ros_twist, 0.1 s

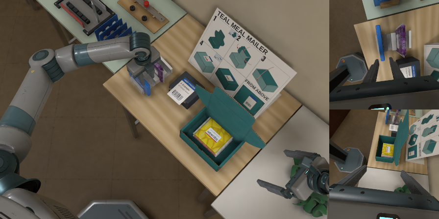R 683 -284 303, 0 50 -86, 100 -1 0, 128. L 660 314 150, 3 0 -100, 100 -8 3, 39. Base. Camera 291 -187 1333, 25 27 -93, 71 -70 -1

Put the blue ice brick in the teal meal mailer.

right_twist: {linear: {x: 0.000, y: 0.000, z: 0.000}, angular: {x: 0.00, y: 0.00, z: 0.00}}
right_gripper: {position: 0.128}
left_twist: {linear: {x: 0.000, y: 0.124, z: 0.007}, angular: {x: -0.03, y: 0.05, z: -0.03}}
left_gripper: {position: 0.039}
cmd_vel: {linear: {x: 0.000, y: 0.000}, angular: {z: 0.00}}
